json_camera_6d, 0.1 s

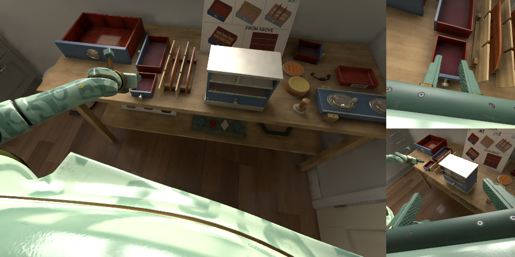R 421 -74 227, -56 -40 72, 77 -56 29, 110. L -237 -202 713, 12 -34 93, 99 10 -9, 32. Base. Head 19 62. Camera 649, 0 -47 -88
{"right": {"position": [0.421, -0.074, 0.227], "rotation": [-0.290, -0.723, -0.627, 0.774, -0.563, 0.290], "gripper": 0.110}, "left": {"position": [-0.237, -0.202, 0.713], "rotation": [0.067, -0.936, -0.345, 0.991, 0.103, -0.087], "gripper": 0.032}, "base": [0.000, 0.000, 0.000], "head": [0.327, 1.080]}

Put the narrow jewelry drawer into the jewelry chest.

{"right": {"position": [0.421, -0.074, 0.227], "rotation": [-0.291, -0.723, -0.627, 0.774, -0.563, 0.290], "gripper": 0.110}, "left": {"position": [-0.267, -0.205, 0.734], "rotation": [0.066, -0.921, -0.384, 0.994, 0.095, -0.057], "gripper": 0.032}, "base": [0.000, 0.000, 0.000], "head": [0.327, 1.080]}
